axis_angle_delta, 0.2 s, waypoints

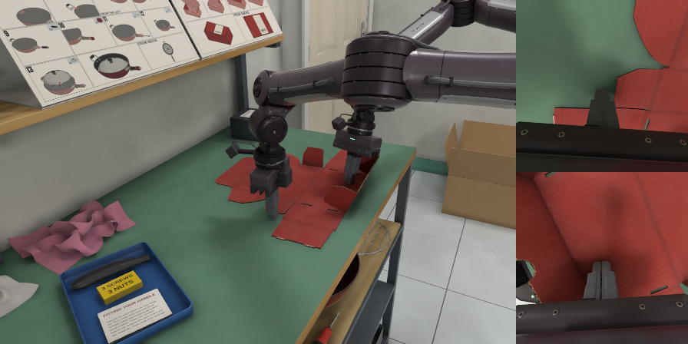R 512 -47 17, 7 26 -96, 96 -28 -1, 0. L 611 183 18, -1 -3 -100, 8 -100 3, 0. Base. Camera 207 863 512, 49 -75 -44, -85 -52 -5

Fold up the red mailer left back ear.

right position: -0.1 0.0 -1.2; rotation: -0.25 0.82 -0.52 0.5; gripper: 0.5
left position: 0.3 -0.1 -0.7; rotation: -0.01 0.11 -0.99 0.5
base: 0.0 0.0 0.0
